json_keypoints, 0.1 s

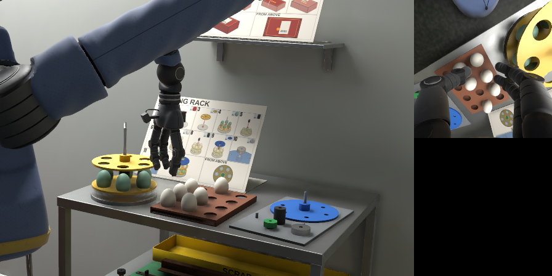R 590 56 932, 0 1 -100, 8 100 1, 49, tips 0 -36 177, 15 35 178, -15 35 178. Base. Camera -306 -1405 1358, 56 80 -20, 82 -57 4
{"arm": {"points": [590.0, 54.0, 1052.4, 587.3, 21.2, 931.9, 592.8, 90.0, 932.9], "thumb": [0.0, -36.4, 176.8], "index": [15.2, 34.8, 178.2], "middle": [-15.2, 35.3, 178.4]}, "base": [0.0, 0.0, 0.000]}

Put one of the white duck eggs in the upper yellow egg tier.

{"arm": {"points": [585.4, 38.2, 1027.3, 581.9, 4.5, 907.1, 588.7, 73.0, 907.4], "thumb": [0.0, -36.7, 176.7], "index": [15.2, 34.9, 178.1], "middle": [-15.2, 35.4, 178.4]}, "base": [0.0, -0.1, 0.000]}
